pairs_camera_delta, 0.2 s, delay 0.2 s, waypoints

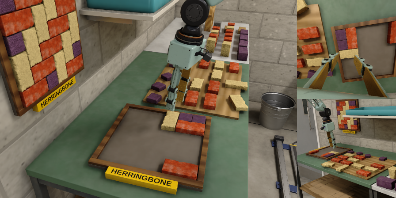R 103 3 974, -12 82 56, -53 42 -74, 66. Base. Camera 622, 1 -85 -52

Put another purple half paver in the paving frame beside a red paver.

position x=+1 y=-55 z=+93 rotation rx=+2.6 ry=+4.3 rz=+5.6 | base forward=+0 left=+0 turn_left=+0.0
